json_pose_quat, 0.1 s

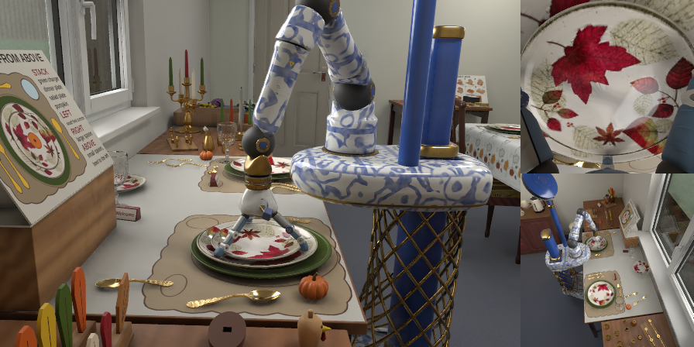R 318 292 12, -1 0 -100, 96 -29 -1, 142, tips 0 -111 126, 101 59 122, -102 60 121. Base. Camera 319 1305 457, 0 -97 -25, -100 0 2
{"arm": {"position": [0.318, 0.292, 0.012], "rotation": [0.004, -0.802, -0.597, 0.002], "gripper": 0.142, "thumb": [0.000, -0.111, 0.126], "index": [0.101, 0.059, 0.122], "middle": [-0.102, 0.060, 0.121]}, "base": [0.000, 0.000, 0.000]}

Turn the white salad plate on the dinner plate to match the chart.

{"arm": {"position": [0.315, 0.291, 0.007], "rotation": [-0.001, -0.844, -0.536, -0.002], "thumb": [0.000, -0.108, 0.129], "index": [0.102, 0.058, 0.122], "middle": [-0.101, 0.057, 0.123]}}
